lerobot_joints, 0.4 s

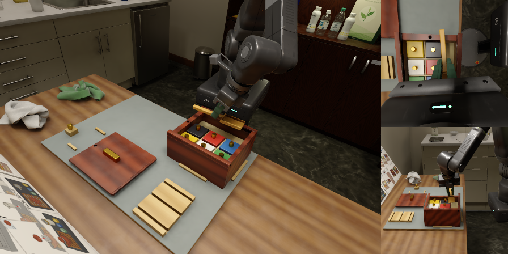R joints -31 31 106 -18 60 132, 416 75 149, -9 -36 -93, -100 0 9, 11. Torso joints 486. Base. Camera 974 274 539, -70 -36 -61, -51 86 8
{"j1.pos": -31.2, "j2.pos": 30.9, "j3.pos": 106.2, "j4.pos": -17.8, "j5.pos": 59.9, "j6.pos": 131.8, "grip.pos": 10, "t1.pos": 486.3, "forward.pos": 0.0, "left.pos": 0.0, "turn_left.pos": 0.0}

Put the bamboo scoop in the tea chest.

{"j1.pos": -33.8, "j2.pos": 31.8, "j3.pos": 105.0, "j4.pos": -14.0, "j5.pos": 61.9, "j6.pos": 136.5, "grip.pos": 0, "t1.pos": 486.4, "forward.pos": -0.2, "left.pos": -0.2, "turn_left.pos": 0.0}
